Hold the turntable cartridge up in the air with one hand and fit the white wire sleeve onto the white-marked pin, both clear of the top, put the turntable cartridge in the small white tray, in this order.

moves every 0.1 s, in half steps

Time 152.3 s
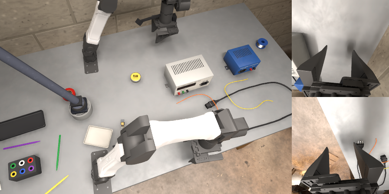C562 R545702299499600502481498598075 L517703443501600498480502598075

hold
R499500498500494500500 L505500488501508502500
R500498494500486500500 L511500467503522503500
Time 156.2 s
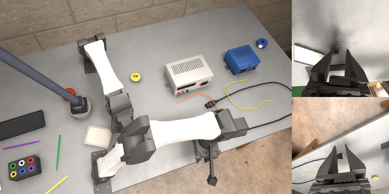C562 R557702291499600502400499491027 L481719339501600502600499502038

L479542473486498502500
L481544473488498502500
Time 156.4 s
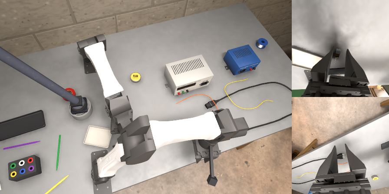C562 R557702291499600502400499491027 L479723339500600502600500502038

L485540473490498501500
L491536478492498502500
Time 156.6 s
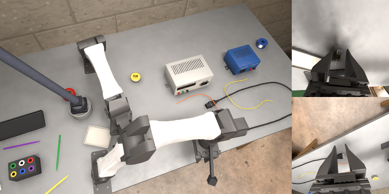C562 R557702291499600502400499491027 L479724338500600500600500502038

L493532483
L492528488
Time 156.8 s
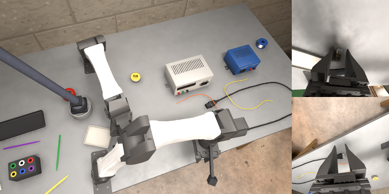C562 R557702291499600502400499491027 L479725336501600499600499502038

hold
hold
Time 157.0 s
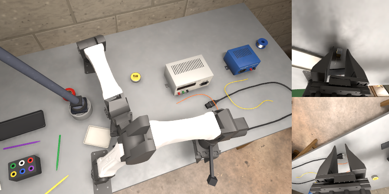C562 R557702291499600502400499491027 L479725336501600498600499502038

L490524495499498504494
hold
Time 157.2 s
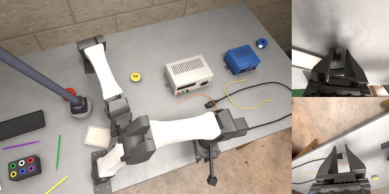C562 R557702291499600502400499491027 L479726336501600498600499502032

hold
L488522495501498504494
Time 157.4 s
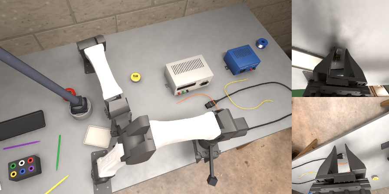C562 R557702291499600502400499491027 L479726336501600498600499502032

hold
L488520495501498504494
